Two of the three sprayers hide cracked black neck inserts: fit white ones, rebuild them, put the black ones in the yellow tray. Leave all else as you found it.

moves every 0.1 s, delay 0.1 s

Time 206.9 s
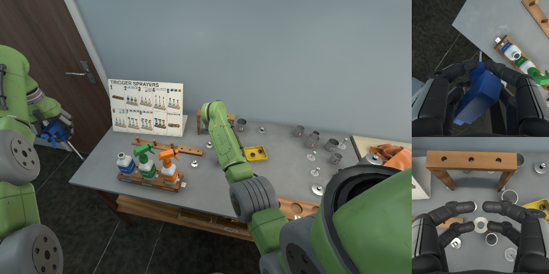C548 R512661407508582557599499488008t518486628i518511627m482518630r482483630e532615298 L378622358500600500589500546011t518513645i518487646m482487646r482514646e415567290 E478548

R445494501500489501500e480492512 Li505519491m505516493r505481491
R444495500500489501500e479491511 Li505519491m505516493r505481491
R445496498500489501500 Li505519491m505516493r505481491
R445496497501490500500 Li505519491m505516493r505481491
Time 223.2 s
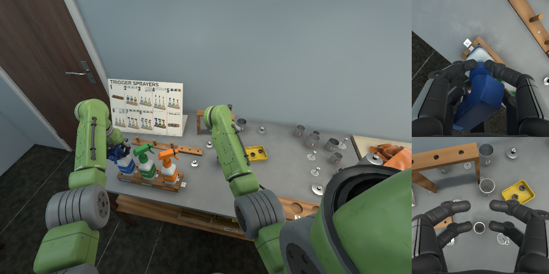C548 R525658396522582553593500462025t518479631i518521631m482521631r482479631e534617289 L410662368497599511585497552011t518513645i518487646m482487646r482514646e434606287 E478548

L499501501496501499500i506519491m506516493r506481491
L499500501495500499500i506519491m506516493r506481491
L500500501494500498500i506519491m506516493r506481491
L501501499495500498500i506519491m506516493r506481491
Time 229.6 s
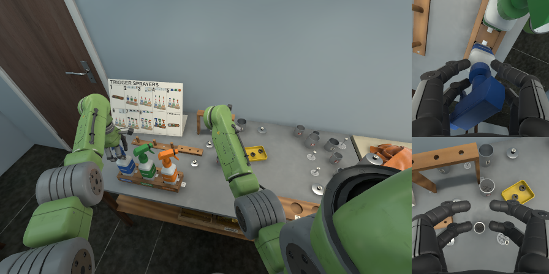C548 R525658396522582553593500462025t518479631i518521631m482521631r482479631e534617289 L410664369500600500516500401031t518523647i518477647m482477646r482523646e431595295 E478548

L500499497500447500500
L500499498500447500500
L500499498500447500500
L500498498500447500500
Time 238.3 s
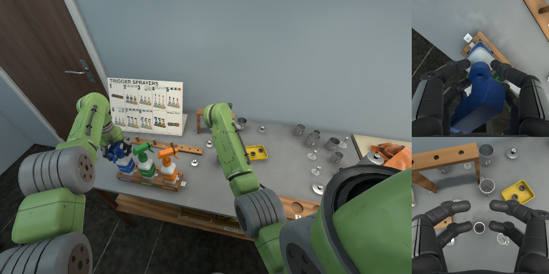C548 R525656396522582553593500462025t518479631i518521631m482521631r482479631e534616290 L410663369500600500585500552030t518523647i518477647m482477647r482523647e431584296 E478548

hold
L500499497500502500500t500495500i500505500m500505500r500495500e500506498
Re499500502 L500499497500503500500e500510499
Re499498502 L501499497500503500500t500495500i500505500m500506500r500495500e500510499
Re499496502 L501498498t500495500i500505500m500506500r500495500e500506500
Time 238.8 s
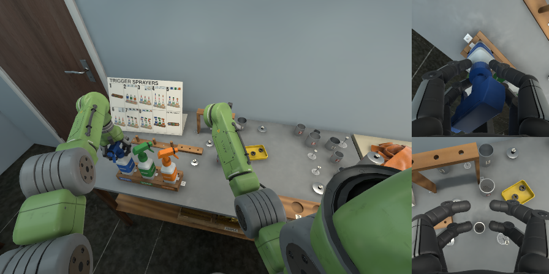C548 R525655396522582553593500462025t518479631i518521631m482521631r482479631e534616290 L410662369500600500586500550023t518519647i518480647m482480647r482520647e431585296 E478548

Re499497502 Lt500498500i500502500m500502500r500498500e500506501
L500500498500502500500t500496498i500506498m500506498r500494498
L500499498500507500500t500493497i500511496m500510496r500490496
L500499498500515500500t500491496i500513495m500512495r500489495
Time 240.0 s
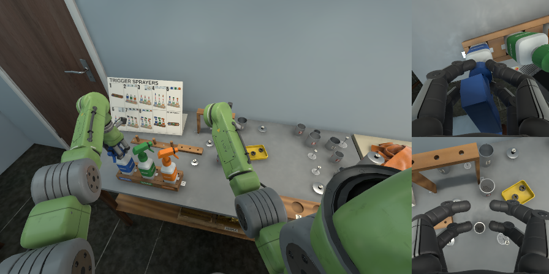C548 R525655396522582553593500462025t518479631i518521631m482521631r482479631e534614289 L410662369500600500583500444013t519515646i518486645m482487645r482513645e431593295 E478548

L501498498500553500500
L501498498500553500500m500516493r500485494
L501498497500553500500
L501498497500552500500
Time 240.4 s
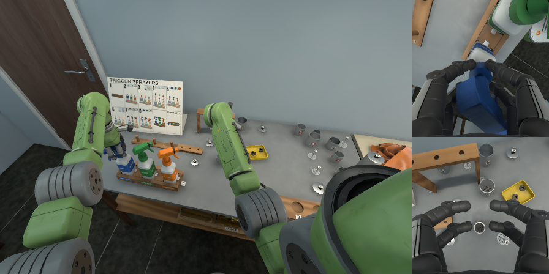C548 R525655396522582553593500462025t518479631i518521631m482521631r482479631e534614289 L410663369500600500531500405012t519514645i518486645m482487645r482513645e432595295 E478548

L501498497500553500500
L501498497500553500500
L501498497500553500500
L501498497500553500500
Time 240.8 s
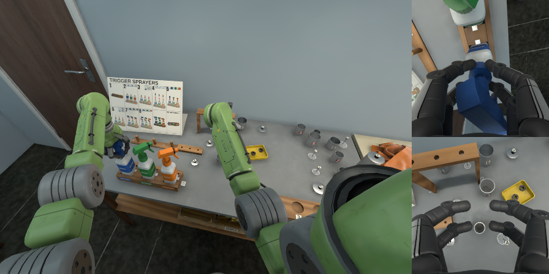C548 R525655396522582553593500462025t518479631i518521631m482521631r482479631e535614289 L410663369500600500450500414012t519514645i518486645m482487645r482512645e432597294 E478548

L501498497500553500500
L501498497500553500500
L501499497500552500500
L501498497500551500500
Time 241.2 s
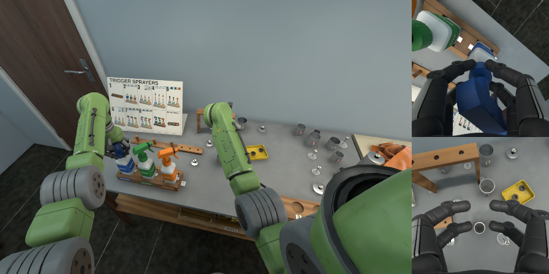C548 R525655396522582553593500462025t518479631i518521631m482521631r482479631e534614289 L410663369500600500404500471012t519514645i518486645m482487645r482512645e432599294 E478548

L501498497500547500500
L501498497500540500500
L501498497500529500500
L501498497500519500500t499491496i500514494m500514494r500487494
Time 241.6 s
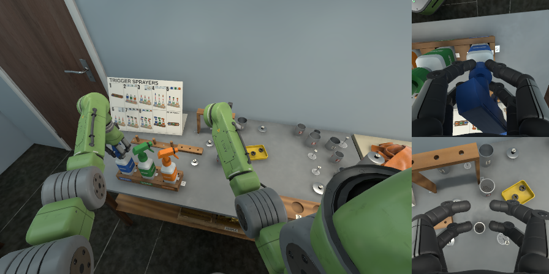C548 R525655396522582553593500462025t518479631i518521631m482521631r482479631e534615289 L410663369500600500407500536012t519514645i518486645m482487645r482513645e432600294 E478548

L500498497500509500500t499489495i500516493m500515493r500485493
hold
hold
Lt499491496i500514494m500514494r500487494
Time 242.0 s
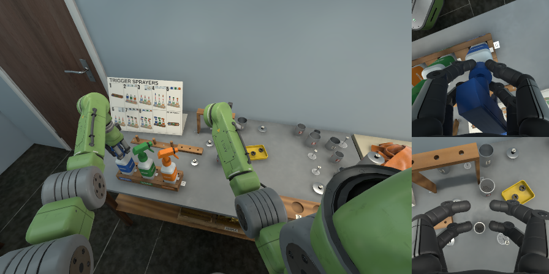C548 R525655396522582553593500462025t518479631i518521631m482521631r482479631e534614289 L410663369500600500415500552013t519514645i518486645m482487645r482512645e432600294 E478548

Lt499490496i500515494
Lt499494497i500509496m500509496r500492496
Lt499502500i500499500m500498500r500502500
Lt500508501i500492501m500491501r500509502
L500498497500498500500t500508501i500491501m500490501r500510502
L500499497500492500500t500507501i500492501m500491501r500510502
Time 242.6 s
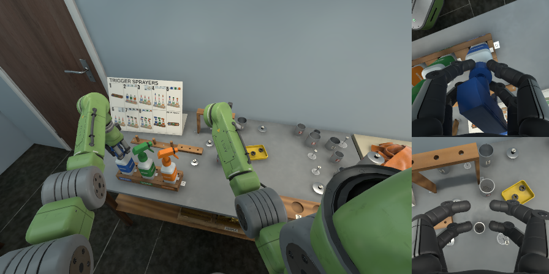C548 R525655396522582553593500462025t518479631i518521631m482521631r482479631e534615289 L410663369500600500414500552019t519518646i518483646m482484646r482515645e431600294 E478548

L501499497500485500500t500502500i500497500m500496500r500505500
L501499498500472500500m500499500r500501500
L501499498500461500500
L501500498500453500500m500501500r500499500
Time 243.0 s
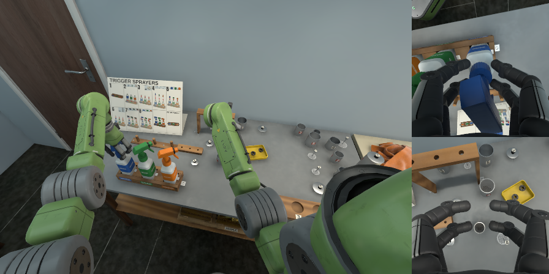C548 R525655396522582553593500462025t518479631i518521631m482521631r482479631e534615290 L410662369500600500405500532031t519523646i518477646m482476646r482524647e431599295 E478548

L501499498500449500500
L500499498500447500500
L500499498501447500500
L500499497501447500500
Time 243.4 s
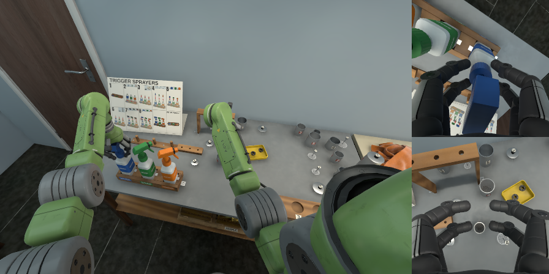C548 R525655396522582553593500462025t518479631i518521631m482521631r482479631e534615290 L410663369500600500404500472030t519523646i518477646m482477646r482523647e431597295 E478548

L500499497500447500500
L500498498500447500500
L501498498500447500500
L501499498500447500500
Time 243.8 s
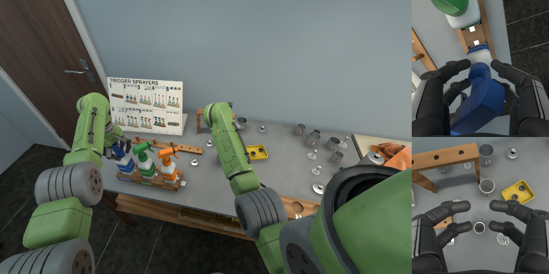C548 R525655396522582553593500462025t518479631i518521631m482521631r482479631e534615290 L410663369500600500458500409030t519523646i518477646m482477646r482523647e431594295 E478548

L500499498500447500500
L500499498500447500500
L500499497500447500500
L501499498500447500500
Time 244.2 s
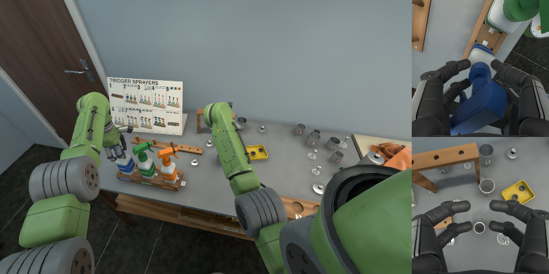C548 R525655396522582553593500462025t518479631i518521631m482521631r482479631e534615290 L410663369500600500532500405030t519523646i518477646m482477646r482523647e431590295 E478548

L501498498501447500500
L501499498501447500500
L500499497500448500500
L500499498500447500500
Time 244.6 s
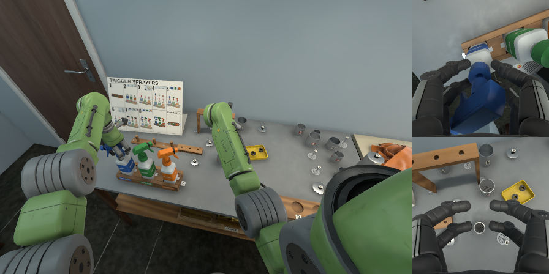C548 R525655396522582553593500462025t518479631i518521631m482521631r482479631e534615290 L410663369500600500589500453030t519523646i518477646m482477646r482523647e431585296 E478548

L500499498500448500500
L500499498500453500500
L500498497500460500500
L501499497500471501500
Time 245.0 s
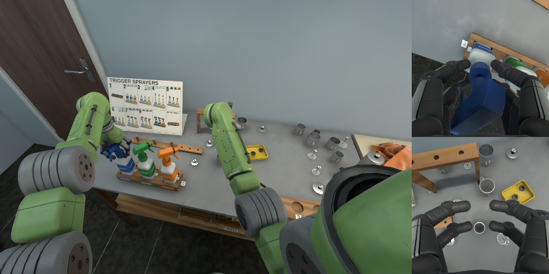C548 R525655396522582553593500462025t518479631i518521631m482521631r482479631e534615290 L410663369500600500597500523030t519523646i518477646m482477646r482523647e431583296 E478548

L501499497500481501500
L501499498500491500500
hold
hold
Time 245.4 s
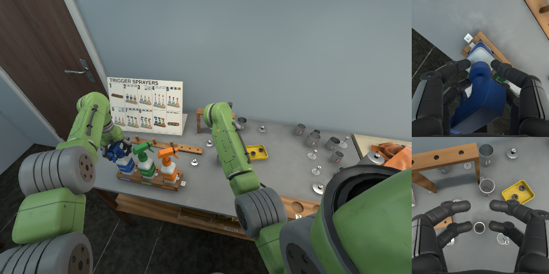C548 R525655396522582553593500462025t518479631i518521631m482521631r482479631e534615290 L410663369500600500585500552030t519523646i518477646m482477646r482523647e431583296 E478548

L500499498501502500500t500498500i500502500m500502500r500497500e500506498
L500499497501503500500t500496500i500504500m500504500r500495500e501509498
L500500497500503500500t500496500m500504500r500495500
Re499499502 Lt500496500i500504500m500504500r500495500e500507501
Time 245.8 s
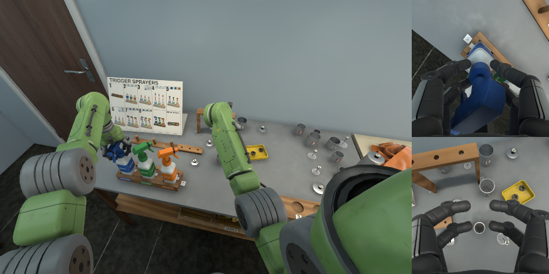C548 R525655396522582553593500462025t518479631i518521631m482521631r482479631e534614290 L410662369500600500586500550027t519521646i518478646m482479646r482521647e431585295 E478548

L501499498500501500500t500496500i500504500m500504500r500495500
L501499497500502500500t500496500i500504500m500504500
L501498498500507500500t500496500i500504500m500504500
L500499498500515500500t500496498i500506498m500506498r500493497
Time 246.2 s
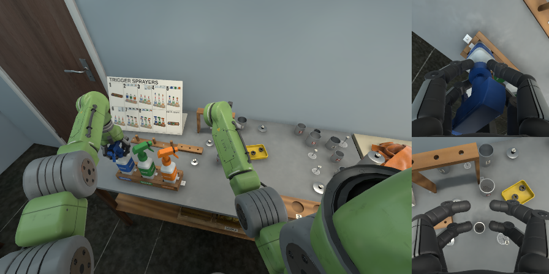C548 R525654396522582553593500462025t518479631i518521631m482521631r482479631e534614290 L410662369500600500588500548018t519517646i518482646m482483647r482516647e431586295 E478548

L500499497500528500500t500492496i500513494m500513494r500485493
L500499497500539500500t500491495i500516493m500515493r500483492
L500499498500547500500t499493498i500511496m500511496r500488496
L501498498500551500500t499492497i500512495m500512495r500487495
